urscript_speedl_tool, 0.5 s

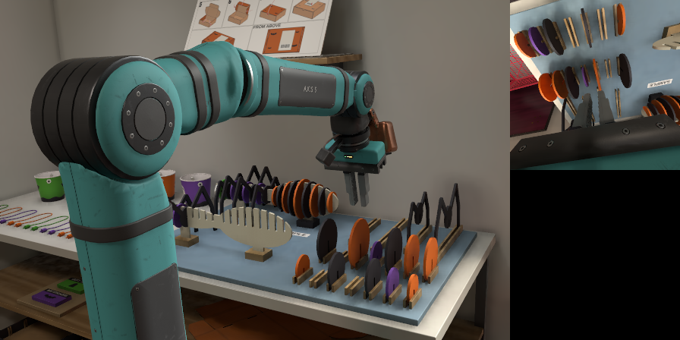R 192 310 1046, 13 97 22, -84 -1 54, 12. Camera 475, -1 22 97, 100 6 0

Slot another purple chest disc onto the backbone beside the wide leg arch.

speedl(in_tool([0.022, -0.026, 0.098, 0.00, 0.00, 0.00]), a=5)
rq_move(226)
